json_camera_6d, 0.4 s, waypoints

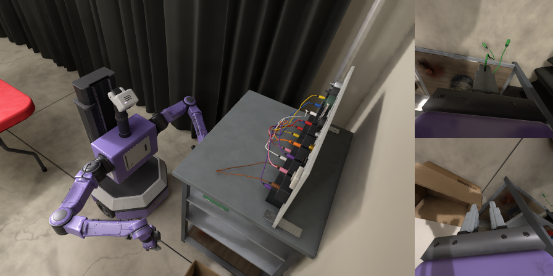R -240 513 1210, 21 64 74, -19 -72 67, 27. L -9 180 1753, 4 75 66, 53 -58 62, 3. Base. Camera 1674, 8 -69 -72
{"right": {"position": [-0.240, 0.513, 1.210], "rotation": [-0.959, 0.281, 0.026, -0.192, -0.719, 0.668], "gripper": 0.027}, "left": {"position": [-0.009, 0.180, 1.753], "rotation": [-0.849, -0.325, 0.418, 0.527, -0.578, 0.623], "gripper": 0.003}, "base": [0.000, 0.000, 0.000]}

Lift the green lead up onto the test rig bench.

{"right": {"position": [-0.240, 0.513, 1.210], "rotation": [-0.959, 0.282, 0.027, -0.192, -0.718, 0.669], "gripper": 0.027}, "left": {"position": [0.005, 0.118, 1.675], "rotation": [-0.845, -0.288, 0.450, 0.527, -0.583, 0.618], "gripper": 0.000}, "base": [0.000, 0.000, 0.000]}
